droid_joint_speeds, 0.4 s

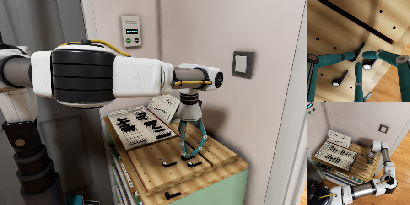R joints 98 57 -105 80 -86 79 -70, 592 -345 835, 0 0 -100, 5 -100 0, 17, tips 0 -15 200, 13 8 199, -13 7 199. Torso joints 300. Base. Camera 280 -841 1249, 33 88 -34, 93 -37 -5

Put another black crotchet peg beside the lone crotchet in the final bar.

[-0.06, -0.01, -0.01, -0.02, -0.02, -0.06, 0.00, 0.90, 0.000, 0.000, 0.000, 0.000, 0.000, 0.000, 0.000, 0.000, 0.000, 0.000, 0.000, 0.000, 0.000]
